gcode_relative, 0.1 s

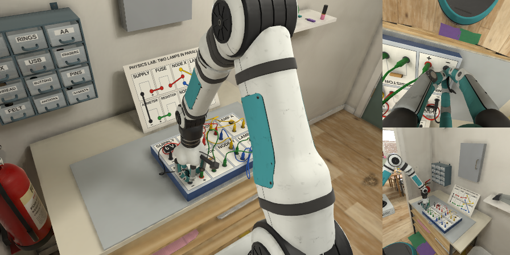R 501 -75 93, 1 0 -100, 62 78 0, 5, tips 0 -7 146, 11 -4 149, 15 7 148, -7 6 147, -12 -4 149. Base. Camera -35 255 811, 66 -41 -63, -52 -85 1

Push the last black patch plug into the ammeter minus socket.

G91 G1 X0.4 Y-0.7 Z-1.0 A0.0 B0.0 C0.0 S0.0
M100 (thumb) 0.0 -7.6 3.1
M100 (ring) 5.8 13.1 3.4
